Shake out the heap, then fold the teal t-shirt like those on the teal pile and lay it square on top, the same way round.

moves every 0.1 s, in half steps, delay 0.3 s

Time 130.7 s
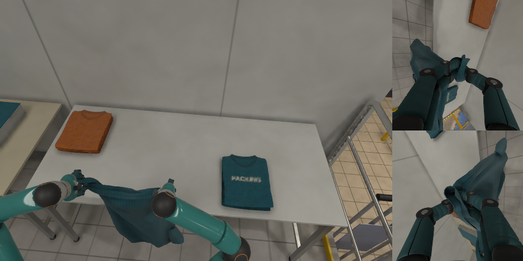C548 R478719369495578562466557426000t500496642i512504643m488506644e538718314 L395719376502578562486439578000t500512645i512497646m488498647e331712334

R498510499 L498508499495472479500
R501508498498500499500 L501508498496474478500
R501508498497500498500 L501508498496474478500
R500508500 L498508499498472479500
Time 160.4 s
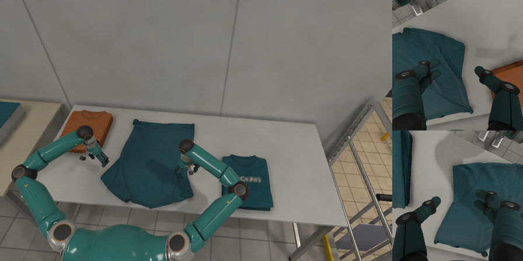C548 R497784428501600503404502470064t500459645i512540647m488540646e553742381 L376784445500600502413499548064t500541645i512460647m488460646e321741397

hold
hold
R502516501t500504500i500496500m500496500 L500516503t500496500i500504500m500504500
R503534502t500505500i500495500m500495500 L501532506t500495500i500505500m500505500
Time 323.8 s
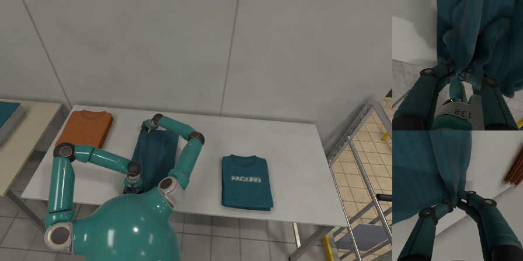C548 R427820543455579542415447508000t500493647i512507647m488505647e508763469 L423814419483599502599517504000t500509646i512496647m488496647e367722413

R506506499 L508520499
R504506501 L507518497
R503506500 L504512498
L503506500500498500500
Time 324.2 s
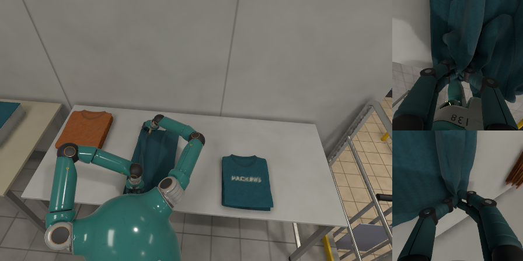C548 R428822543455578542415447507000t500493647i512507647m488505647e509764468 L425819419483599502599517504000t500509646i512496647m488496647e370725415

hold
hold
hold
R500498500t500517491i500487494 Lt500471481i500524486
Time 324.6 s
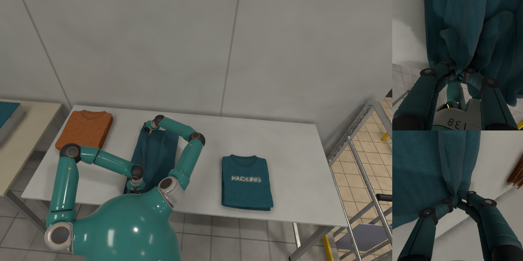C548 R428823543455579542415447507000t500493647i512507647m488505647e509764468 L426820418483599502598517504000t500509646i512496647m488496647e371726416

R500496500t500509494i500494496m500495496 Lt500480488i500515491m500514491
R500494500t500494498i500507499m500508499 Lt500500497i500496498m500495498
R500494500t500484499i500515499m500517500 Lt500514500i500482500m500482500
R500494500t500482500i500517500m500518501 Lt500518501i500480500m500480500
R500494500m500513501 Lt500517502i500482501m500482501
R500494500t500495500i500506500m500505500 Lt500507500i500492500m500492500
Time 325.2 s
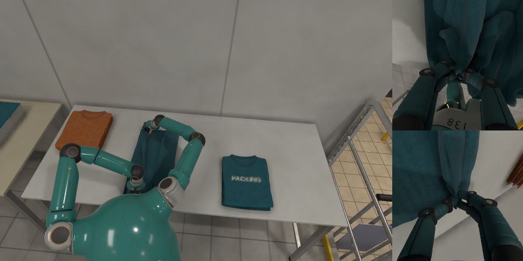C548 R429822543455579542415447507000t500491645i512509646m488508646e509764468 L426820418483599502598517504000t500509644i512493646m488493646e371726416

R500494500i500501500 Lt500501500i500498500
R499494502 Li500501500m500501500
R499494502
hold
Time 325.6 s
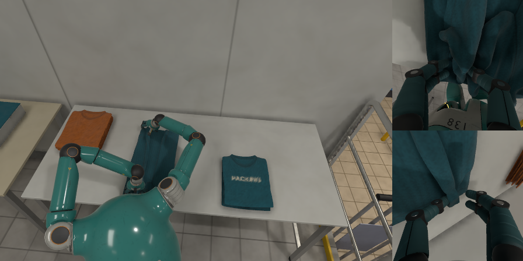C548 R429820543455579542415447507030t500476645i512523646m488523647e509764468 L426820418483599502598517504034t500526645i512475647m488475646e371726416

R500498500
hold
hold
R504492498501500496500 L500488500
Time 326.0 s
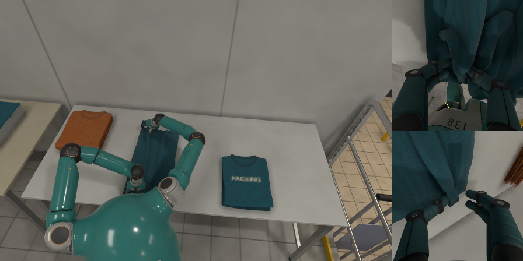C548 R429819543455579542415447507030t500476645i512523646m488523647e509763468 L426820418483599502598517504032t500525645i512476647m488476646e371726416

R511484495500500493500 L500476500
R514476495499500487500 L499468502500502500500
R514476495499502484500 L499466504498502499500e491480489
R510476497500502480500e488476503 L501470506499504494500
R508478496498500476500e478474506 L498474506500508490500
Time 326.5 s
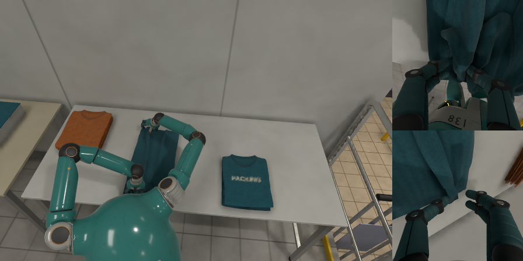C548 R430817542458580542413451507030t500476645i512523646m488523647e510761468 L426817418483599502598517504032t500525645i512476647m488476646e370724415

R501476496498500476500 L496478509498510489500
R499482494497500473500 L495482511497510488500
R499486494497500473500 L496486512497510488500
R499486494498500476500 L495490514498510489500
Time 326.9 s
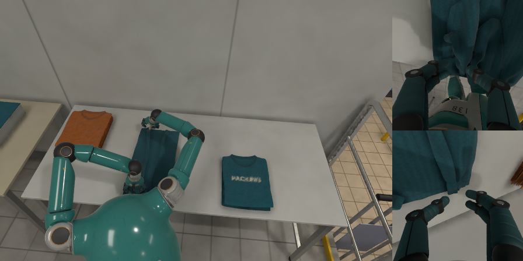C548 R432812541471586541407465508030t500476645i512523646m488523647e505756469 L425810420488599502599512499032t500525645i512476647m488476646e364721413

R499490494499500482500 L496494512499508492500
R497496493498500486500 L496496509497506493500
R500498497499500492500
L499500502501502498500
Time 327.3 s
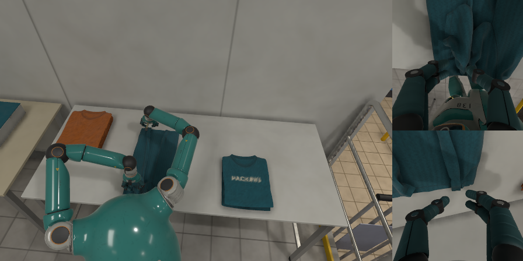C548 R432809540486591540402481508030t500476645i512523646m488523647e500754471 L425808422496600501600504493032t500525645i512476647m488476646e359723412

hold
L500500500500500500500
B500500499
B501500493
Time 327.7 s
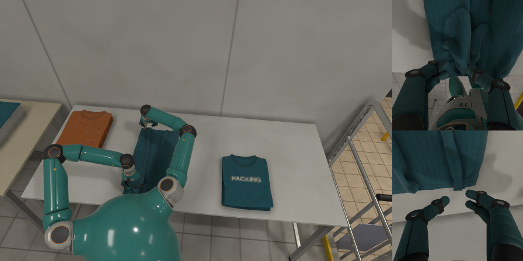C548 R432809539492592539401488508030t500476645i512523646m488523647e497753472 L424807423500600500599500489032t500525645i512476647m488476646e356724412

B502501481
B503501466
B505501453
B506502443
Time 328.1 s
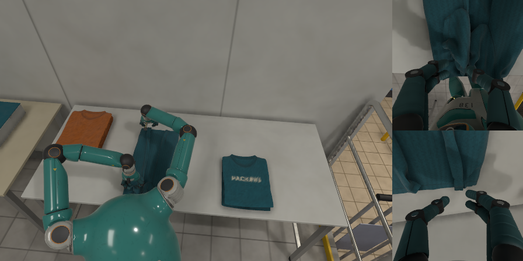C548 R435808539492592539401488510030t500476645i512523646m488523647e500753470 L425807424500600500599500488032t500525645i512476647m488476646e357724415

B507502435
B507502430
B507502428
B507502428
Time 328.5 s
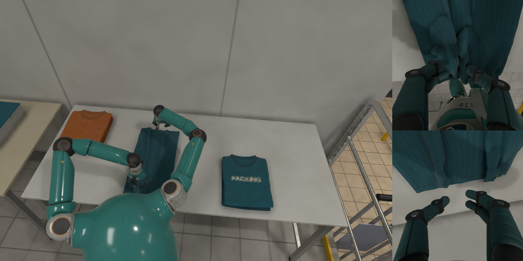C548 R463809539498592540404487525030t500476645i512523646m488523647e518753460 L435807426499600500596501473032t500525645i512476647m488476646e368724429

B507502431
B506501438
B506501447
R500500500 B505501458
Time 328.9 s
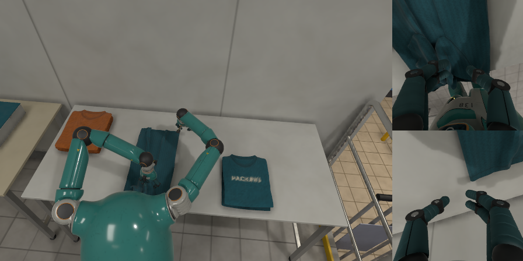C548 R502809531507592539412487545030t500476645i512523646m488523647e538753441 L450807427499600500588501452032t500525645i512476647m488476646e385724444

B503501470
B501501484
hold
hold
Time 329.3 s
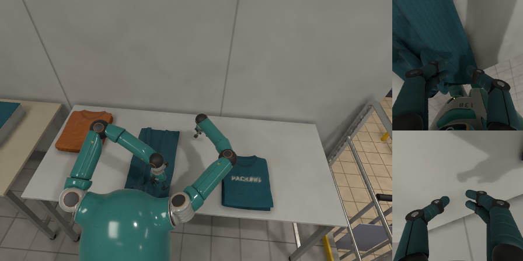C548 R527809520513592538419487558030t500476645i512523646m488523647e549753428 L461807425499600500580501440032t500525645i512476647m488476646e397724452

hold
hold
hold
hold
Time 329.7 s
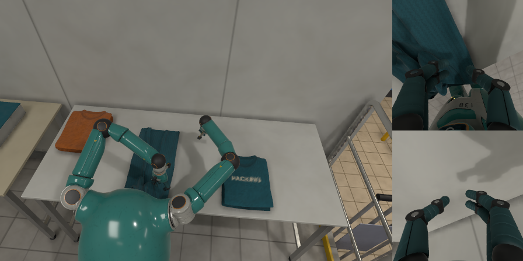C548 R529809519513592537420487559030t500476645i512523646m488523647e549753428 L462807425500600500579501438032t500525645i512476647m488476646e398724452

R489498502500496500500t500495500i500505500m500505500 L482494514500496500500t500504500i500496500m500496500
R479494505498492499500t500492500i500508500m500508500 L463490530503492500500t500507500i500493500m500493500
R467492508497490500500 L447486546504490498500
R460490511497488500500 L439482557504488498500
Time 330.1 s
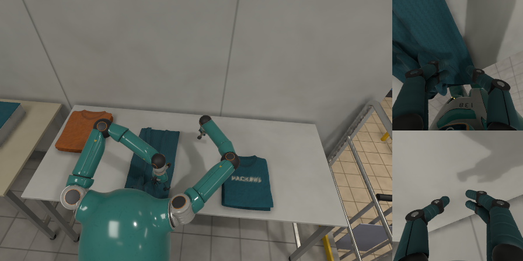C548 R529808519513592538420487558031t500475645i512523646m488523647e549753428 L460807426500600500580501439033t500526646i512475647m488476646e396724452

R459490509496486499500m500502500 L437482563503486500500
R459492509496484499500 L439484564504484501500e421492500
R459494509497484500500 L442486566504484501500e428492494
R459494509498486499500 L446486567506486499500
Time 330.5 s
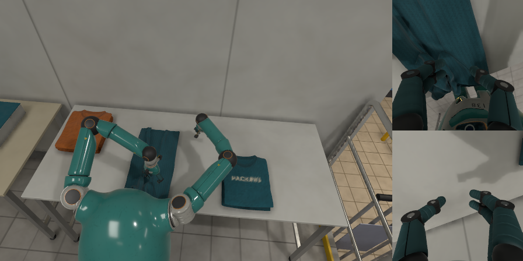C548 R521806521510593536415489551045t500468645i512530646m488530647e545753431 L448803438501600503585501447045t500532646i512469647m488470646e379722454

R461494509498486499500 L451490568506486499500
R461494509497486500500 L457492570504486498500
R461498509496486499500 L461496571503486500500
R461500509497486498500 L465498569504486501500
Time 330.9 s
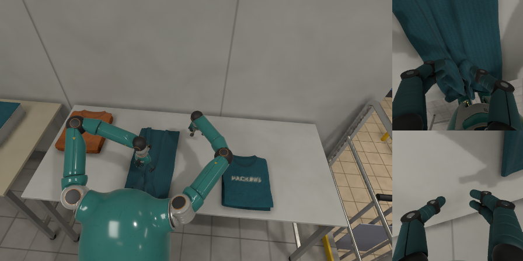C548 R512805523506593536409490541045t500468645i512531646m488531647e540753435 L435801452501600506590502457046t500532646i512469647m488469646e364722453

R461500509498488499500 L471500570508488499500e474504496
R464500509498492499500 L474500570508490499500e478504496
R464500509500492497500 L476502574508492499500e483510500
R464504509498492496500 L476506577508492496500e486514502
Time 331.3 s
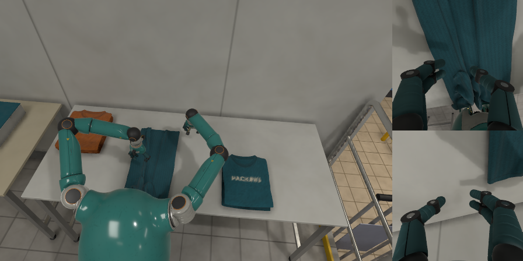C548 R503805525503594534406492532045t500468645i512531646m488531647e535753439 L427800468501600510594502467046t500532646i512469647m488469646e355724453

R464502509498492496500 L480506579508490496500
R464502509500492497500 L481506580508490499500
R467504508500492497500 L484508583508492499500
R465506507498492499500 L489510583510492497500
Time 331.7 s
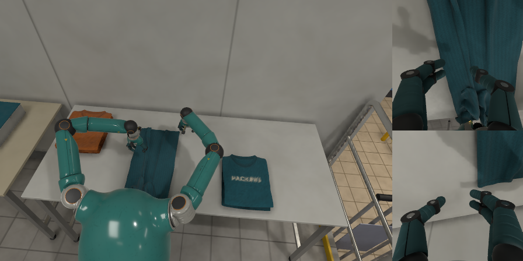C548 R495805527504594533404495526045t500468645i512531646m488531647e529753442 L422801485503599515596502473046t500532646i512469647m488469646e352727453

R465506507498492499500e471494513 L492512586510492497500
R467506508500492497500e472496512 L494514587510492497500
R467506508500490497500 L497516589510492497500
R468510506498490496500 L499520590507490497500
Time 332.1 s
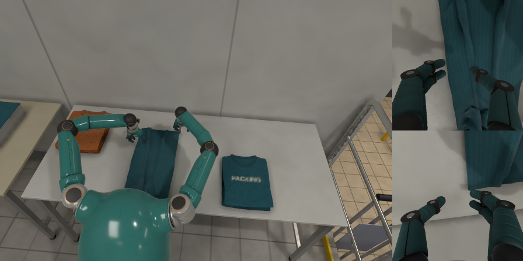C548 R487807528503595532402496520045t500468645i512531646m488531647e523754445 L419803504503598521598502480046t500532646i512469647m488469646e354732456

R470508508500492497500 L505518592508490496500e548528520
R470510508500492497500 L509520590510492497500
R475508507500494497500 L509518576508494499500
R482506504498496499500 L509514556506494499500
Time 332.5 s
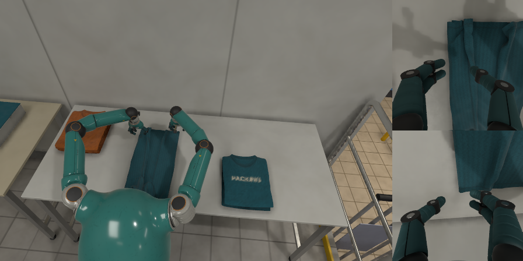C548 R480808530503595531401499513045t500468645i512531646m488531647e517755448 L419807524503596526599500487046t500532646i512469647m488469646e362738460

R489504502 L506508529
L503502507503500500500
hold
hold
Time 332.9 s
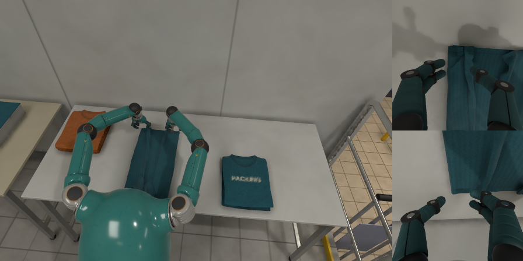C548 R476810531503595530401500510045t500468645i512531646m488531647e512756449 L420810536503595530600500491046t500532646i512469647m488469646e371745462

R505508506502498504500 L497506510503500500500i500501500
R509516514504496508500t500505499i500497499m500496499 L492514521t500495499i500504499m500503499
R511526518505494514500t500502500i500498500m500498500 L491526526503500500500t500498500i500502500m500502500
R509534519507494515500t500506499i500495500m500495499 L493534527506500499500t500494499i500505499m500505500
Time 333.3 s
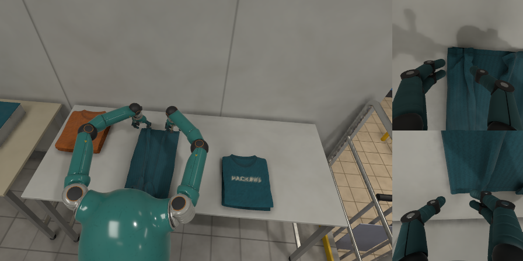C548 R476810532502595531400499509045t500468645i512531646m488531647e513756449 L420810537503595531600500490046t500532646i512469647m488469646e371745462

R509540514506496512500t500499501i500500501m500500501 L495538521t500501500i500500501m500500501
R505540511504496508500 L498538513i500499500
R501534506 L501534506
R498526503t500499500m500501500 L500528503i500499500m500499500
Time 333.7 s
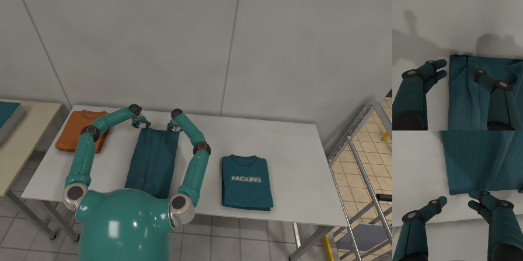C548 R478816535493594534401490506038t500472645i512528646m488527646e515760448 L418816542503594534600500490038t500528645i512472646m488472646e373749463

R499514502 L499514502
hold
hold
hold
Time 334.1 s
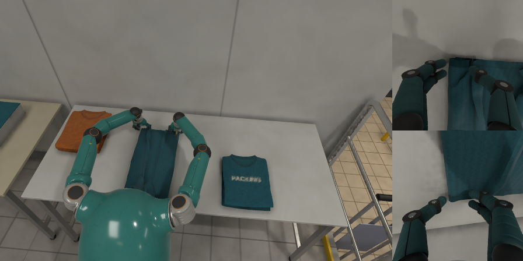C548 R478823536490593535401488504042t500470646i512529647m488529647e516765448 L418823544503594534600500490042t500530645i512471647m488471647e374754464

R500504500 L500504500
R501508498 L500508500
R500510497 L500510500
R500508497 L502508501
L502506501
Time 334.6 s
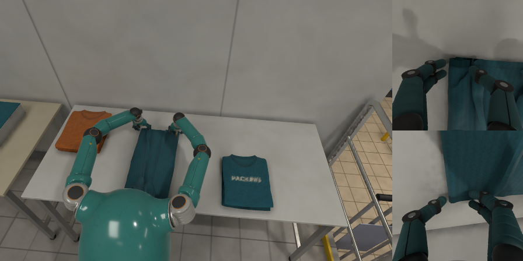C548 R478824536490593536401488504042t500470646i512529647m488529647e516766448 L418823543503594534600500490042t500530645i512471647m488471647e374754464

R500502500 L500502500
hold
hold
hold
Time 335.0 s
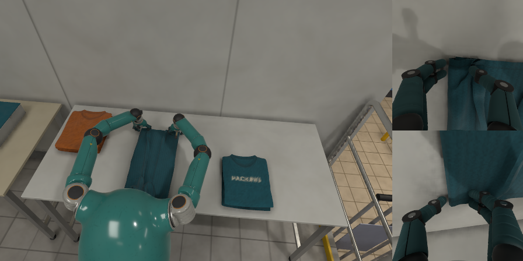C548 R478825536490593536401488504042t500470646i512529647m488529647e516767448 L418825544503594534600500490042t500530645i512471647m488471647e375755464

hold
L500504500
L500508500
L500512500
L500512500
L500500500t500500501
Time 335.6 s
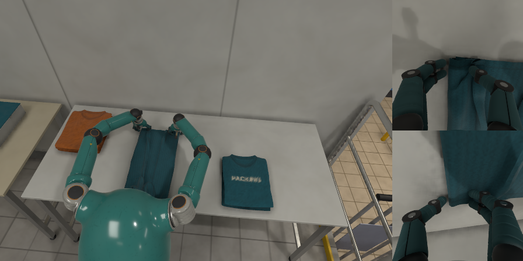C548 R478825536490593536401488504042t500470646i512529647m488529647e516767448 L418825544503594534600500490042t500530645i512471647m488471647e374755464

hold
hold
hold
hold
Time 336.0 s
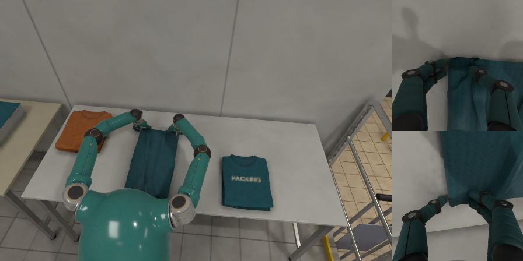C548 R478825536490593536401488504042t500470646i512529647m488529647e516767448 L418826544503594534600500490042t500530646i512471647m488471647e375756464

hold
R500502500
R500506500 Lt500501500
R500510500
R500512500
R500500500
hold
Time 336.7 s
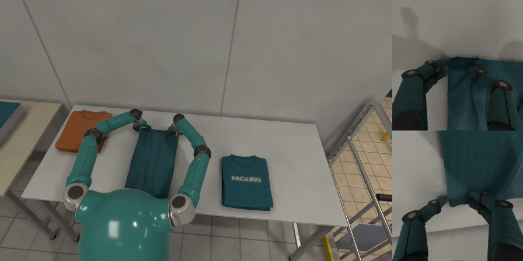C548 R478826536490593536401488504042t500470645i512529647m488529647e516767448 L418826544503594534600500490042t500530646i512471647m488471647e375756464

hold
L500500500
hold
hold
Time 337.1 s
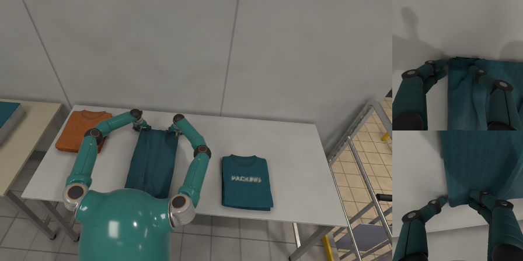C548 R478826536490593536401488504042t500470645i512529647m488529647e516767448 L418826544503594534600500490042t500530646i512471647m488471647e375756464

Rt500505500i500495500m500495500 Lt500495500i500505500m500505500
R497500500 L503500500
Rt500505500i500495500m500495500 L504500501t500494500i500505500m500505500
R496502502t500505500i500495500m500495500 L504502501t500494500i500505500m500505500
R494502501t500505500i500495500m500495500 L503502500t500495500i500505500m500505500
Rt500505500i500495500m500495500 L503500500t500494500i500505500m500505500
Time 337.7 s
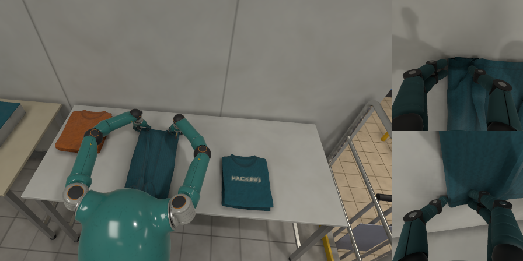C548 R478826536490593536401487504036t500473645i512526647m488526647e516767448 L418826543503594534600500490036t500527646i512474647m488474647e375756464

R496502502t500505500i500495500m500495500 L504500501t500494500i500505500m500505500
R496502502t500505500i500494500m500495500 L504502501t500494500i500505500m500505500
R494502501t500505500m500495500 L504502501t500494500i500505500m500505500
Rt500505500i500494500m500495500 L504502501t500494500i500505500m500506500
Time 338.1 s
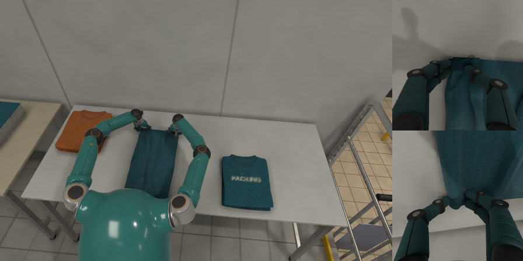C548 R477826536490593536401487504025t500479645i512522647m488520647e516767448 L419826543503594534600500490025t500521646i512479647m488479647e375756464

R497502500t500505500i500494500m500494500 L506500499t500494500i500505500m500506500
R497504500t500505500i500494500m500494500 Lt500494500i500505500m500506500
R497504500t500505500i500494500m500494500 L504502501t500494500i500505500m500506500
R499504502t500505500i500494500m500494500 Lt500494499i500505500m500507499
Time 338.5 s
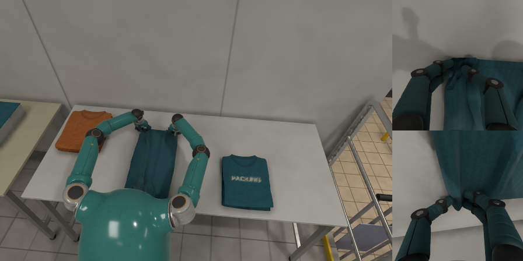C548 R476826536490593536401487504014t500485645i512517647m488515647e515767449 L420826543503594534600500490013t500515646i512485647m488484647e376756464

Rt500505500i500493500m500494500 L503502500t500493499i500505500m500507499
Rt500506499i500496499m500493499 Lt500493499i500506500m500507499
Rt500502499i500498499m500492499 Li500506500m500507500
Rt500509496i500492497m500492497 Li500506500m500507499
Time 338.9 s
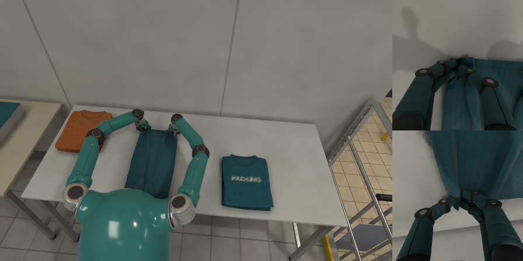C548 R475825536490593536401487504005t500489646i512513648m488509648e514767449 L421826543503594534600500490001t500508646i512491647m488490647e377756464

Rt500520490i500483493m500484492 Lt500493497i500505498m500507497
Rt500530482i500475488m500477486 Lt500481490i500513493m500516492
Rt500532480i500473487m500475485 Lt500471482i500520488m500524487
Lt500469479i500521487m500527485
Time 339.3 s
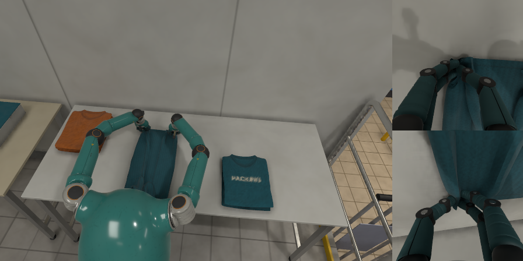C548 R475825536490593536401487504003t500489647i512512647m488506648e514767449 L421825543503594534600500490000t500506647i512496648m488492649e377756464

Ri500475487 Lt500471480
hold
Lt500487491i500512494m500511494
Lt500492495i500507497m500506497
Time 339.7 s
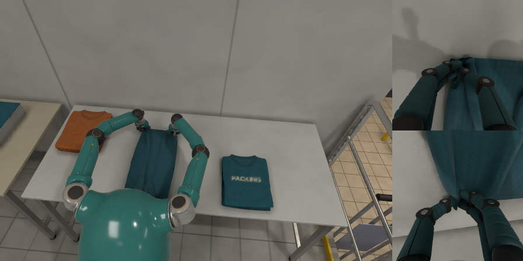C548 R475825536490593536401487504001t500490646i512509647m488506647e514767449 L421826543503594534600500490000t500496642i512502644m488500645e377756464

Lt500496498i500504499m500503499
Li500506498
Li500506497m500505498
hold
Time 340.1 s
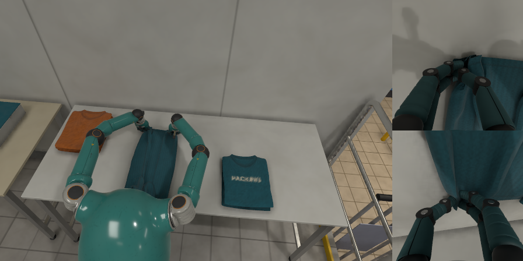C548 R475825536490593536401487504001t500490646i512509647m488506647e514767449 L421826543503594534600500490000t500493641i512503644m488503644e377756464

L499498502t500497499
L499486502t500504500i500497500m500496500
L500474500t500523504i500479502m500483501
L503476500498498503500t500536504i500473502m500469502
L502488497497498508500t500538505i500467503m500471503
L505494494496498509500t500531506
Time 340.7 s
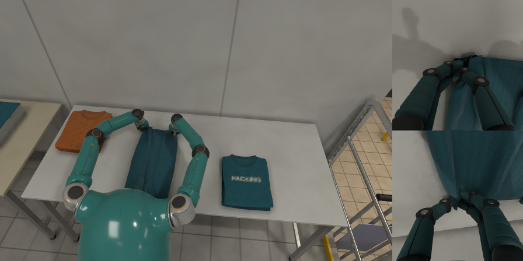C548 R475825536490593536401487504001t500490646i512509647m488506647e514767449 L421824543503594534600500490000t500494641i512501644m488501644e376754464

L503496492496496509500t500514500i500485501m500485501
L504498495
L501500498i500497500
hold
